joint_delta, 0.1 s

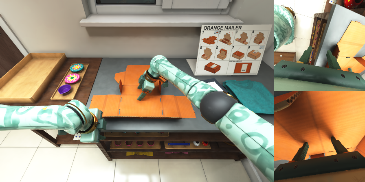R joints 75 0 -61 38 99 -87 -38, 626 2 778, -1 41 -91, -100 -2 0, 75. L joints 74 51 -91 134 76 -92 26, 389 153 801, 25 -14 -96, 97 6 24, 50. Torso joints 257. Base. Head 2 48. Camera 178 3 1290, 67 2 -74, 3 -100 0

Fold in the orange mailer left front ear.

R496495498490495508491501 L508488516457483516469503 B500500500
